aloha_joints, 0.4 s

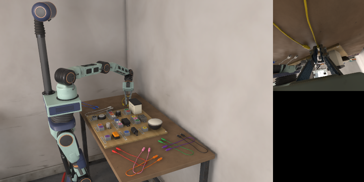R joints -30 87 1 30 -25 101 -31, 541 166 26, -30 -64 -71, 91 -42 0, 11. Torso joints 449. Base. Camera -202 -1692 873, 38 86 -35, 91 -41 -1
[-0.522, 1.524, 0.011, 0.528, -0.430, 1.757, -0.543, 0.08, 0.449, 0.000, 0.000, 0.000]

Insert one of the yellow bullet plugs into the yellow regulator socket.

[-0.461, 1.164, 0.046, 1.020, -0.406, 1.490, -0.525, 0.00, 0.449, 0.000, 0.000, 0.000]
